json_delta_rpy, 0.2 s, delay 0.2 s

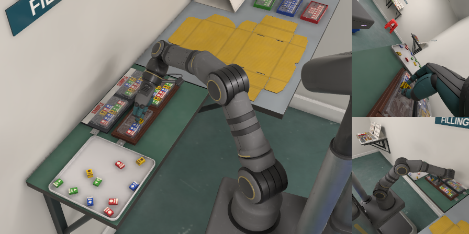R 464 -156 835, 17 22 -96, 14 96 24, 5, tips 13 27 104, 13 52 105, 6 37 56. Base. Camera 72 717 1829, 21 -66 -72, -95 -31 1

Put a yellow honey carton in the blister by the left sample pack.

{"arm": {"position": {"x": 1.4, "y": 1.4, "z": -2.4}, "rotation": {"roll": 0.2, "pitch": 1.1, "yaw": 0.0}, "grip": 0.00}}
